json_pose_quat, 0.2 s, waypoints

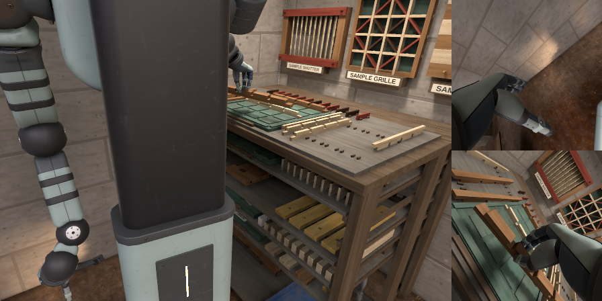R 368 -401 944, 1 -14 -99, 41 -90 13, 13, tips 13 25 105, 20 51 105, 4 49 105, -8 36 47. L 156 258 490, 7 3 -100, -90 -42 -7, 81, tips 13 10 103, 18 -89 104, 3 -89 105, -11 -90 102. Base. Camera -530 111 1150, 82 -41 -40, -44 -90 3
{"right": {"position": [0.368, -0.401, 0.944], "rotation": [0.069, 0.975, 0.211, -0.010], "gripper": 0.013, "thumb": [0.013, 0.025, 0.105], "index": [0.020, 0.051, 0.105], "middle": [0.004, 0.049, 0.105], "ring": [-0.008, 0.036, 0.047]}, "left": {"position": [0.156, 0.258, 0.490], "rotation": [0.032, -0.842, 0.538, -0.019], "gripper": 0.081, "thumb": [0.013, 0.010, 0.103], "index": [0.018, -0.089, 0.104], "middle": [0.003, -0.089, 0.105], "ring": [-0.011, -0.090, 0.102]}, "base": [0.000, 0.000, 0.000]}

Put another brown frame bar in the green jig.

{"right": {"position": [0.386, -0.389, 0.936], "rotation": [0.073, 0.988, 0.136, -0.012], "gripper": 0.000, "thumb": [0.014, 0.045, 0.098], "index": [0.018, 0.043, 0.102], "middle": [0.004, 0.036, 0.098], "ring": [-0.008, 0.035, 0.048]}, "left": {"position": [0.156, 0.257, 0.491]}, "base": [0.000, 0.000, 0.001]}
